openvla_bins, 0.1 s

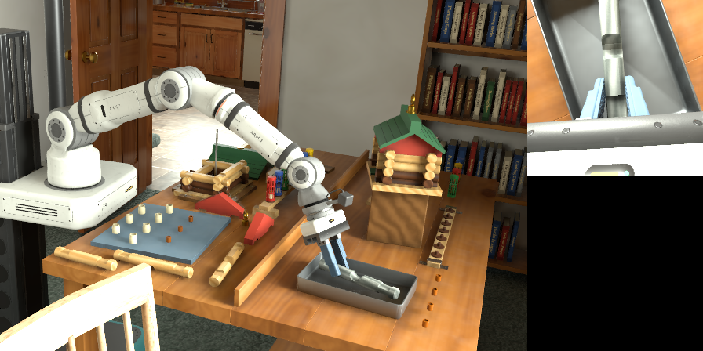R 167 206 1371, 32 95 -3, -66 20 -73, 24. Base. Camera 654, 6 -95 -32

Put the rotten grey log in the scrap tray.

128 131 129 128 128 128 1 128 128 128
